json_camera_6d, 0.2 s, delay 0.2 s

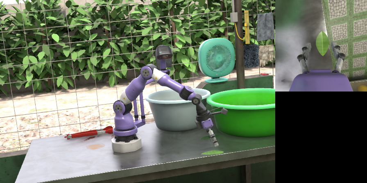R 337 223 1578, 39 90 16, 1 17 -98, 60. Camera 575, -9 -98 -17
{"arm": {"position": [0.337, 0.223, 1.578], "rotation": [0.919, -0.389, -0.059, 0.010, 0.174, -0.985], "gripper": 0.060}}

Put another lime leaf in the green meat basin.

{"arm": {"position": [0.336, 0.234, 1.577], "rotation": [0.919, -0.389, -0.060, 0.008, 0.170, -0.985], "gripper": 0.060}}
